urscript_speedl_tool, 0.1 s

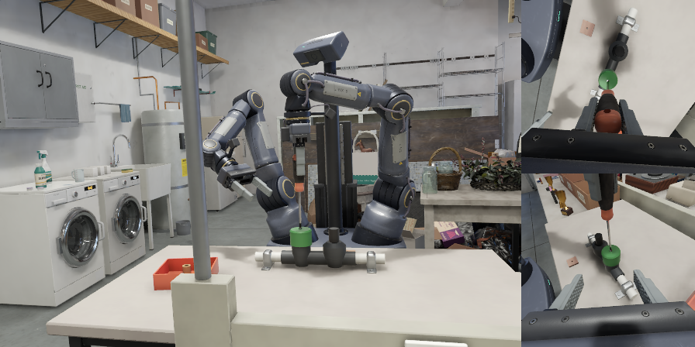R -16 184 1200, 66 53 -53, -63 0 -78, 77. L 96 111 1103, 0 100 0, 5 0 -100, 32. Base. Camera 373, -1 10 99, 100 5 0

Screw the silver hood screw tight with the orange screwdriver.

speedl(in_tool([0.000, 0.000, 0.000, 0.00, 0.00, 0.00]), a=5) # right
rq_move(77) # right
speedl(in_tool([-0.002, 0.008, 0.000, 0.02, -0.03, 1.72]), a=5) # left
rq_move(200) # left
set_base([0.000, 0.000, 0.00])
